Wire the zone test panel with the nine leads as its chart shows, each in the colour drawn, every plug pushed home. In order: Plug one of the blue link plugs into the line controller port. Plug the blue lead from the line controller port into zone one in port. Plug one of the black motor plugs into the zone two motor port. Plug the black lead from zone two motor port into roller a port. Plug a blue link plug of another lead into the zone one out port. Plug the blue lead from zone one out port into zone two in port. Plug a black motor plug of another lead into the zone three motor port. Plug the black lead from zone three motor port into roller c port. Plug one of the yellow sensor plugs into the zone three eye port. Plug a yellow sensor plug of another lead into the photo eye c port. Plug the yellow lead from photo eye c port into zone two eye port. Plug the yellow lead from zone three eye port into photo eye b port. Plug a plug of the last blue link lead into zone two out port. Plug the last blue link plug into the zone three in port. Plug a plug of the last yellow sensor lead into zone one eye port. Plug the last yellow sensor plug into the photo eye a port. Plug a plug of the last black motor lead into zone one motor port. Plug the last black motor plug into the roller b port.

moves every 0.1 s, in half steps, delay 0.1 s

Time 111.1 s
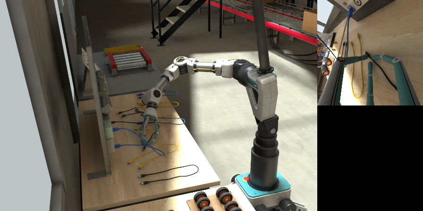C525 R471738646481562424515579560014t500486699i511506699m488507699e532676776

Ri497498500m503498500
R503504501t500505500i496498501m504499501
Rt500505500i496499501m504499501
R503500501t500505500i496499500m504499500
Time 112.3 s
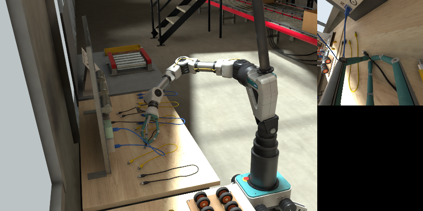C525 R473739653481562424515579560019t500483699i513508698m487508698e536676782

R502476499i502501501m498501501
R503460501502500499500t500501501
R503448503507500497500i499499501m501499501
R505448507514500497500e497444493
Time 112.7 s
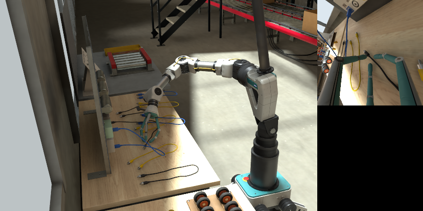C525 R473735653481562424515578560026t500481699i517510699m483510699e536673782

R504460505
R503476503508500499500
hold
hold
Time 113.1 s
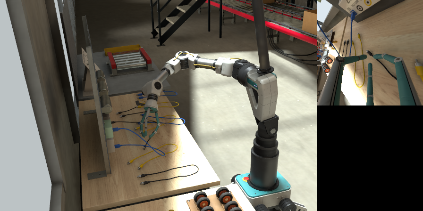C525 R473729655482567428516575565024t500482700i516509700m484509700e535666781

hold
hold
hold
hold
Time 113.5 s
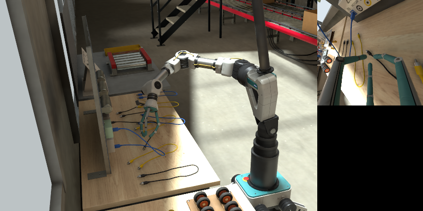C525 R473729655482567428516574565024t500482700i516509700m484509700e535666781

hold
hold
hold
hold
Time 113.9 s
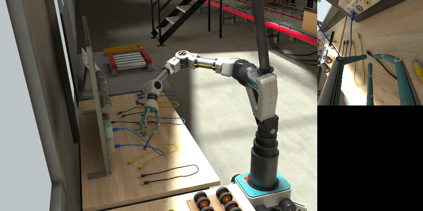C525 R473729655482567428516574565024t500482700i516509700m484509700e535666781

hold
hold
hold
hold
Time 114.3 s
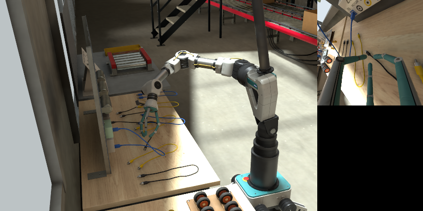C525 R473729655482567428516574565024t500482700i516509700m484509700e535666781

hold
hold
hold
hold
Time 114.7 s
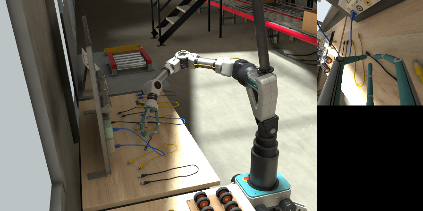C525 R473729655482567428516574565024t500482700i516509700m484509700e535666781

hold
hold
hold
hold
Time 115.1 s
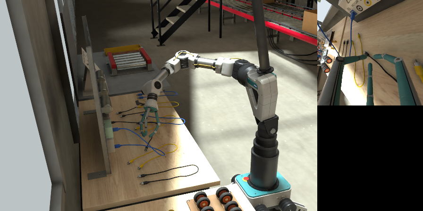C525 R473729655482567428516574565024t500482700i516509700m484509700e535666781

hold
hold
hold
hold
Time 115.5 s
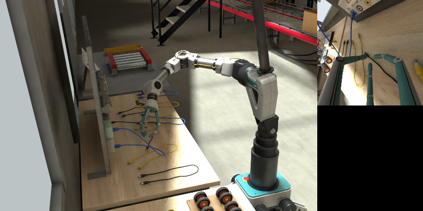C525 R473729655482567428516574565024t500482700i516509700m484509700e535666781

hold
hold
hold
hold
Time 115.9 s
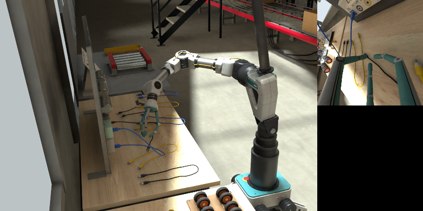C525 R473729655482567428516574565024t500482700i516509700m484509700e535666781

hold
hold
hold
hold
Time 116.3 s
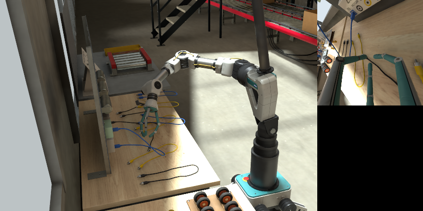C525 R473729655482567428516574565024t500482700i516509700m484509700e535666781

hold
hold
hold
hold
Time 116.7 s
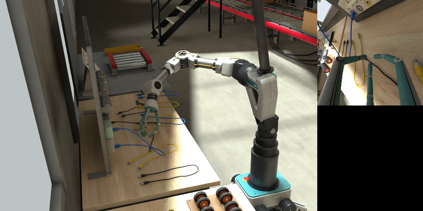C525 R473729655482567428516574565024t500482700i516509700m484509700e535666781

hold
R512498487500492500500
R520498475500484500500
R526498463500476500500
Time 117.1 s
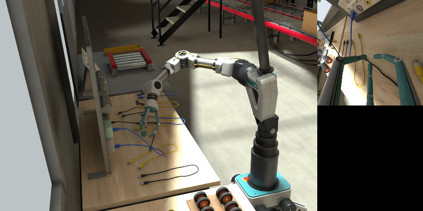C525 R474729654483567427515575565024t500482700i516509700m484509700e535667780

R528498463500474500500
R521496472
R513498484501490502500
hold
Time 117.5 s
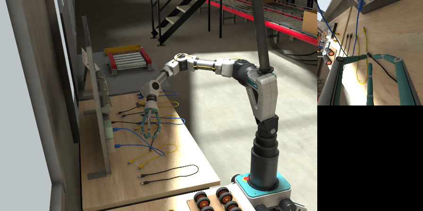C525 R478729648493567426507574566024t500482700i516509700m484509700e533670776

hold
hold
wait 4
R503506481497502499500
R502516462494504500500
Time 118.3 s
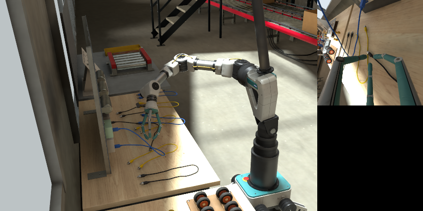C525 R478729648493567426506574566024t500482700i516509700m484509700e532670776

R503526445489506500500
R502530441489508500500
R502530452492506501500
R501530465494504500500
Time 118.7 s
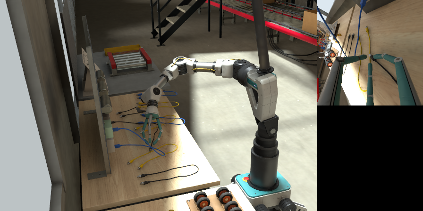C525 R478734639490563423509578562024t500482700i516509700m484509700e530675771

R502530480
R504530488t500503500i497498500m503499500
R502520495t500506500i495497500m504497500
R504512498m504497500
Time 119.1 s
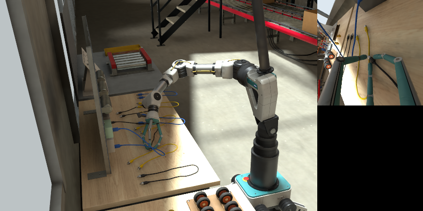C525 R478739636490561422509579561017t500485700i514506699m486507699e530678770

Rt500506500i495499500m504499500
R504506500t500506500i499502500m501502500
Rt500501500i498502500m502502500
Rt500505498i492498498m508498498
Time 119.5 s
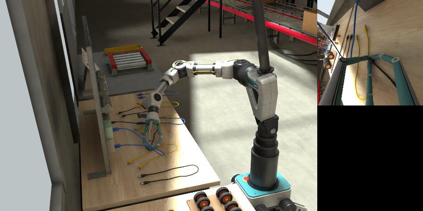C525 R478739636489561421509579560012t500489700i512504699m488505699e530679770

Rt500509496i487495496m513495496
Rt500512495i484494494m515494494
hold
Rt500510496
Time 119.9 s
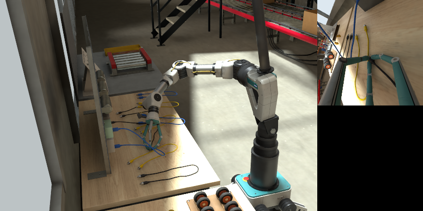C525 R478739636489561421509579560009t500490699i511503699m489503699e530679770

Rm514495495
hold
R501498502
R494488507504500500500
R484482513508500499500
R471478518513500499500e492470486
R467484520513500499500t500507498i484495494m515494494e494474485
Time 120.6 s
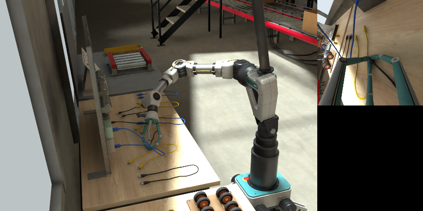C525 R476738638490564424509577563007t500492698i511503699m489504699e529676769

R474496515
R485504511506500500500t500503499i492497497m508497497
Rt500500499i500499500m501500500
Rt500499500i501500500m499500500
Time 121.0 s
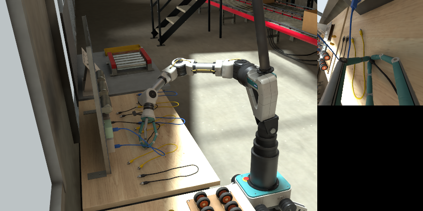C525 R472738641490567426510574566009t500492698i511504699m488505699e529674768

R502498499t500498500i501501500m499501500
Rt500498500i501501499m499501499
Rt500497500i502501500m498501500
Rt500494501i503503500m497503500
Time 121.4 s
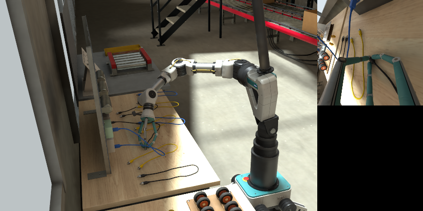C525 R472738641490567427510574566014t500489698i513505699m486506699e529674767

Rt500494501
Rt500495501i502503500
Rm500501500
R502496499
R502494499
R502484499
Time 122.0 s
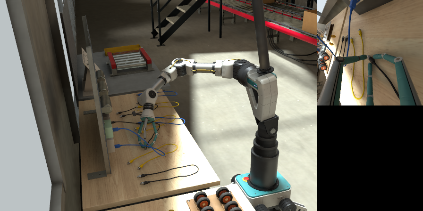C525 R472738641490567427510574566023t500482699i516509699m484509699e529674767

R503466501
R505456513
R509456533
R510466550
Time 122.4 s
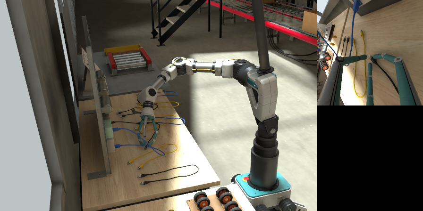C525 R472733642490567426509574566023t500482699i516509699m484509699e530671770

R511474558
R510482550
hold
R505494513
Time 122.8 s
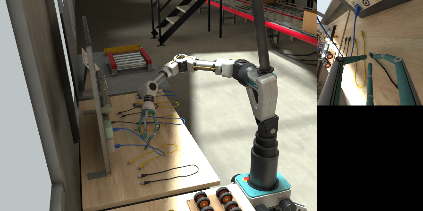C525 R473730651490567426509574566023t500482699i516509699m484509699e533670777

hold
hold
hold
hold
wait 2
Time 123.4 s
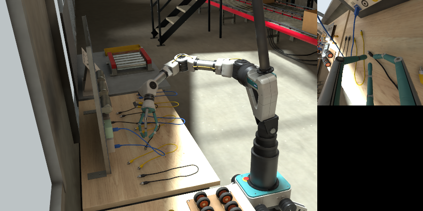C525 R473729652490567426510574566023t500482699i516509699m484509699e533670777

hold
R501506480500502500500
R499514461500504500500
R497524445500506500500
R495530441500508500500e479506454
R497530451
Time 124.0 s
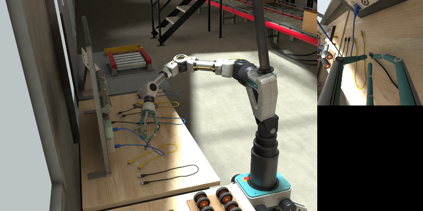C525 R472732646489567427511574566023t500482699i516509699m484509699e530671772

R499528466
R499528483
R503528490t500501500i498500500m502499500
R503522497t500504500i496498500m504498500
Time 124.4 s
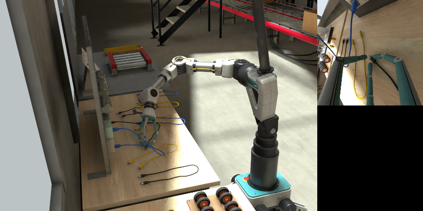C525 R472738641487567427513574566023t500482699i516509699m484509699e529673768

hold
R503508501t500504501i496499501m504499501
R503506501t500504501i496500501m504500501
Rt500504500i500503500m500503500
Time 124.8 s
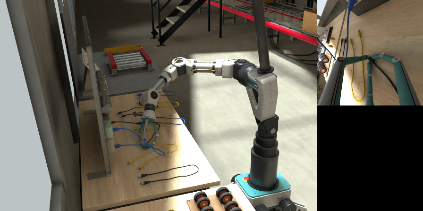C525 R472739641487567427513574566013t500487700i512504699m488504699e529674768

Rt500503499i496501499m505501499
Rt500507497i490498497m510498497
Rt500511496i485495495m515494495
Rt500511496i485495495m515495495
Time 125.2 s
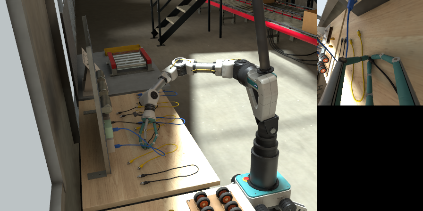C525 R472739641487567427513575565011t500488699i511503699m489503699e529674768

hold
hold
R503484503
R505462511501504502500
R511442528501516502500
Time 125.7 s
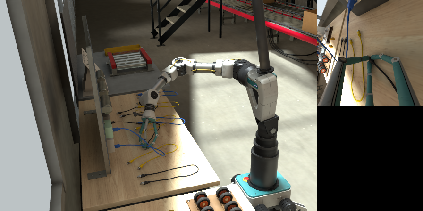C525 R472738641487567427513574566008t500492698i511504699m489504699e529673769

R517428547499530503500t500505498i485494494m516493493
R523424562499540503500
R524422570498546501500
R520422565498548501500
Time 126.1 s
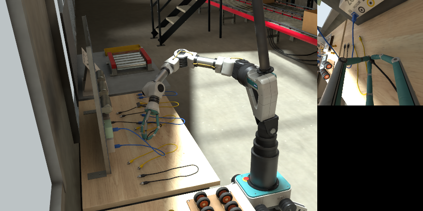C525 R473726651471566430524575561008t500492698i511503699m489504699e535657778

R516424556498550501500i484496494m516494494e549374519
R504428537500550500500e536398498
R492430518500550500500e521426483
R474430494498550501500m516495494e501454465
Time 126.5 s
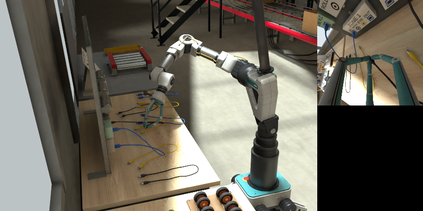C525 R473715659453565440539576552008t500492698i511504699m489504699e542638779

R458430472499552503500e487460441
R444430447499552503500i484496494e473460403
R434432430499552503500m516495494e471454376
R430432418497550503500t500504499i483496494e471458356
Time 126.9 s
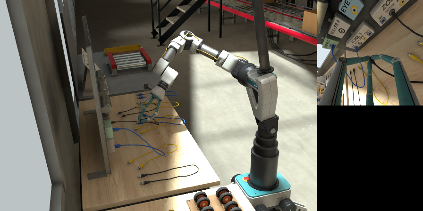C525 R464704654437564456552577538008t500492698i511504699m489504699e539630765

R428434415497550503500e478462347
R426436414497550503500
R427440417499548503500m516496494
R433452432499538503500
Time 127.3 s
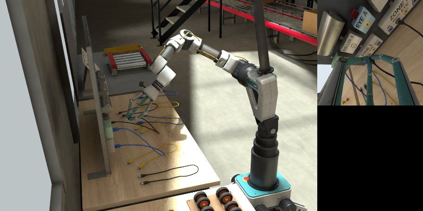C525 R450693641427563474559578521008t500492698i510504699m489504699e536625740

R442466453499524503500m517495494
R462482475499512503500i483497494
Rm517495494
R495496498
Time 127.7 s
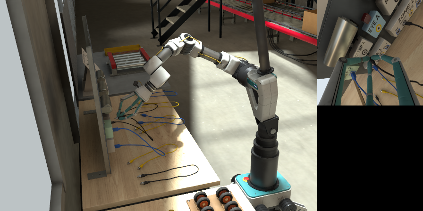C525 R442690635424562482561578514008t500492698i510505699m489505699e535626728

Rt500503499
hold
Rm517496493
Ri483497494
